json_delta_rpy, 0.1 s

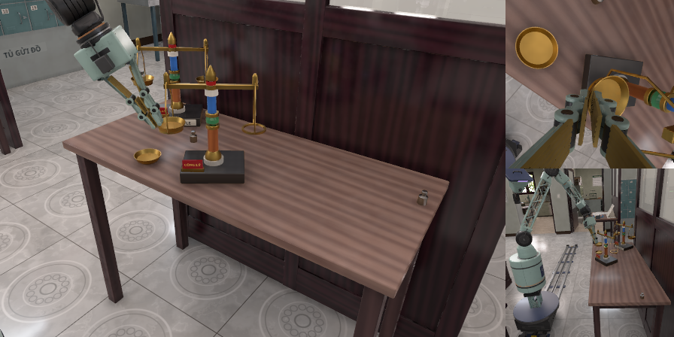R 706 26 928, 22 -43 -87, 38 -79 49, 5. Base. Camera -106 -638 1365, 79 35 -50, 42 -91 2

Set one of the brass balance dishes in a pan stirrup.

{"arm": {"grip": 0.09}}
